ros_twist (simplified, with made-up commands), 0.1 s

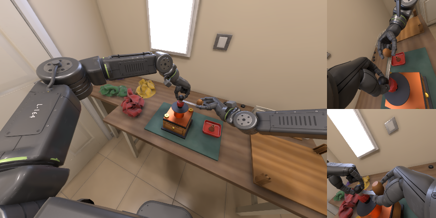R 545 -84 229, 22 91 -36, 97 -24 0, 18, tips 13 18 104, 13 61 105, 5 36 62, -8 34 56, -18 33 50. L 565 0 235, 0 0 -100, -37 93 0, 12, tips 13 -22 104, 13 -54 105, 6 -38 53, -8 -35 48, -18 -35 43. Base. Camera 135 14 575, 70 13 -70, 18 -98 0

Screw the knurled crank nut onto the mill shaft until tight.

right_twist: {linear: {x: 0.000, y: 0.000, z: 0.000}, angular: {x: 0.00, y: 0.00, z: 0.00}}
right_gripper: {position: 0.018}
right_thumb: {thumb_x: 0.000, thumb_y: 0.000, thumb_z: 0.000}
right_index: {index_x: 0.000, index_y: 0.000, index_z: 0.000}
right_middle: {middle_x: 0.000, middle_y: 0.000, middle_z: 0.000}
right_ring: {ring_x: 0.000, ring_y: 0.000, ring_z: 0.000}
right_little: {little_x: 0.000, little_y: 0.000, little_z: 0.000}
left_twist: {linear: {x: 0.002, y: -0.010, z: 0.000}, angular: {x: 0.00, y: 0.00, z: 0.61}}
left_gripper: {position: 0.011}
left_thumb: {thumb_x: 0.009, thumb_y: 0.022, thumb_z: 0.000}
left_index: {index_x: 0.000, index_y: -0.040, index_z: 0.000}
left_middle: {middle_x: 0.000, middle_y: 0.000, middle_z: 0.000}
left_ring: {ring_x: 0.000, ring_y: 0.000, ring_z: 0.000}
left_little: {little_x: 0.000, little_y: 0.000, little_z: 0.000}
cmd_vel: {linear: {x: 0.000, y: 0.000}, angular: {z: 0.00}}
